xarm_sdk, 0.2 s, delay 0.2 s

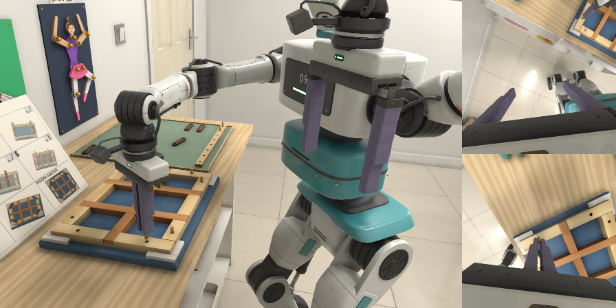R 547 57 79, 0 0 -100, 37 -93 0, 6. L 300 322 313, 0 0 -100, 0 -100 0, 128. Base. Camera 634 703 537, -36 -84 -41, -92 38 3
right.set_servo_cartesian([547.1, 57.2, 78.8, -180.0, 0.2, 21.8])
right.set_gripper_position(43)
left.set_servo_cartesian([300.4, 322.4, 312.8, 180.0, -0.1, 0.1])
left.set_gripper_position(850)
base.move(0.0, 0.0, 0.0)

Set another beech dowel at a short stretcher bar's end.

right.set_servo_cartesian([547.5, 57.2, 66.9, -180.0, 0.0, 21.8])
right.set_gripper_position(2)
left.set_servo_cartesian([300.4, 322.3, 312.8, 180.0, -0.1, 0.1])
